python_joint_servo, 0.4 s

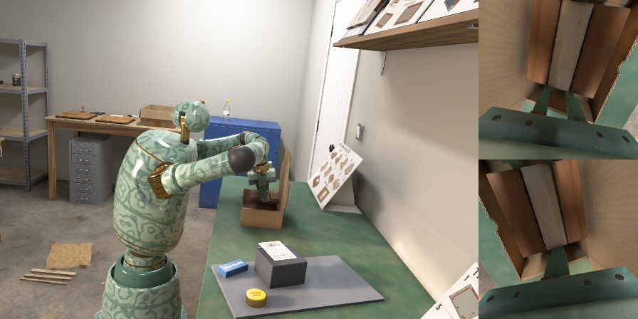R joints 136 24 -101 111 130 -96 23, 502 -56 106, 24 2 -97, 97 1 24, 0. L joints 119 30 -83 115 130 -115 34, 498 84 98, 24 -4 -97, -97 0 -24, 28. Torso joints 168. Base. Camera 397 -1532 632, -1 97 -24, 99 4 10
right.servo_j([2.374, 0.417, -1.756, 1.934, 2.274, -1.673, 0.401])
right.gripper.move(0.000)
left.servo_j([2.083, 0.527, -1.450, 2.014, 2.263, -2.013, 0.587])
left.gripper.move(0.028)
torso.move(0.168)
base.move(0.000, 0.000, 0.000)

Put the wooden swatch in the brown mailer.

right.servo_j([2.259, 0.402, -1.795, 1.986, 2.091, -1.579, 0.452])
left.servo_j([1.948, 0.538, -1.475, 2.072, 2.087, -1.942, 0.577])
